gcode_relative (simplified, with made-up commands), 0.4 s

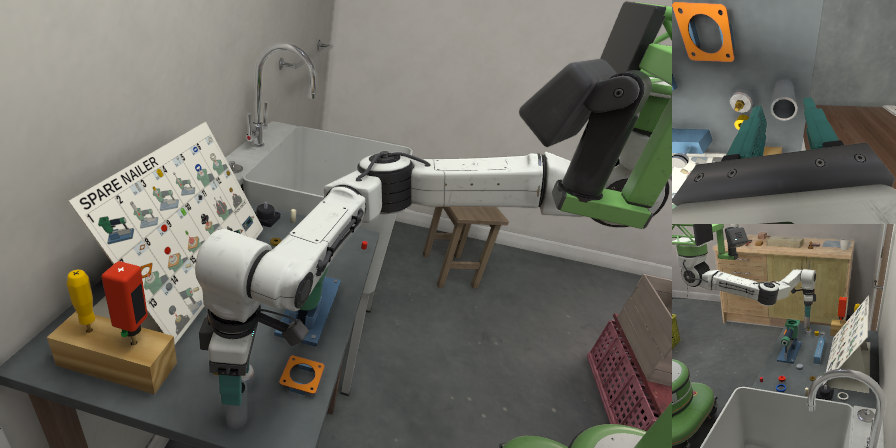R 828 343 97, 0 0 -100, -26 96 0, 48. Base. Camera 620 731 657, 18 -83 -52, -95 -28 11

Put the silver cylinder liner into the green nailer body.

G91 G1 X0.2 Y0.0 Z-10.2
